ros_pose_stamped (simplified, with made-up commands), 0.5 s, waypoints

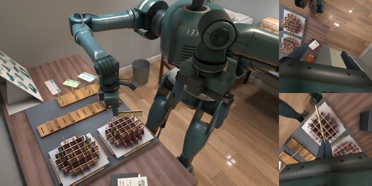R 419 -32 164, -7 5 -100, 61 79 -1, 1. L 395 283 383, 0 0 -100, 0 100 0, 110. Base. Camera 778 477 771, -53 -56 -64, -73 69 0
right_pose: {position: {x: 0.4187, y: -0.0324, z: 0.1641}, orientation: {x: -0.325, y: -0.945, z: -0.011, w: 0.040}}
right_gripper: {position: 0.0015}
left_pose: {position: {x: 0.3951, y: 0.2835, z: 0.3825}, orientation: {x: -0.001, y: 1.000, z: 0.000, w: 0.000}}
left_gripper: {position: 0.1100}
base: {forward: 0.0000, left: 0.0000, turn_left: 0.000}

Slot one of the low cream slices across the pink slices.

right_pose: {position: {x: 0.4473, y: 0.0294, z: 0.1512}, orientation: {x: -0.165, y: -0.986, z: -0.007, w: 0.040}}
right_gripper: {position: 0.0000}
left_pose: {position: {x: 0.3950, y: 0.2836, z: 0.3825}, orientation: {x: -0.001, y: 1.000, z: 0.000, w: 0.000}}
base: {forward: -0.0001, left: 0.0000, turn_left: 0.000}
